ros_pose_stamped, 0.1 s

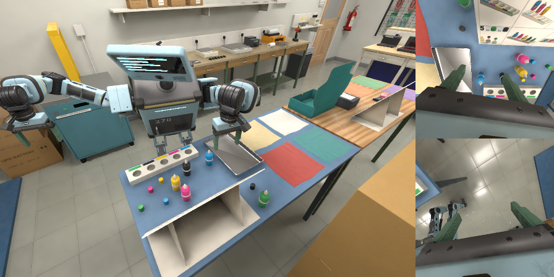R 302 -561 241, 0 0 -100, 0 -100 0, 110. L 573 170 259, -1 -2 -100, 8 -100 1, 82. Base. Camera 1089 -61 740, -75 22 -63, 29 96 -1
right_pose: {position: {x: 0.3021, y: -0.5606, z: 0.2406}, orientation: {x: 1.000, y: 0.000, z: 0.001, w: 0.001}}
right_gripper: {position: 0.1100}
left_pose: {position: {x: 0.5727, y: 0.1699, z: 0.2592}, orientation: {x: 0.999, y: 0.040, z: -0.008, w: 0.008}}
left_gripper: {position: 0.0818}
base: {forward: 0.0000, left: 0.0000, turn_left: 0.000}

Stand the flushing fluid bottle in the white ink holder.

right_pose: {position: {x: 0.3022, y: -0.5604, z: 0.2402}, orientation: {x: 1.000, y: 0.000, z: 0.000, w: 0.001}}
left_pose: {position: {x: 0.5731, y: 0.1914, z: 0.2574}, orientation: {x: 0.994, y: 0.109, z: -0.024, w: 0.017}}
left_gripper: {position: 0.0750}
base: {forward: -0.0001, left: 0.0002, turn_left: 0.000}
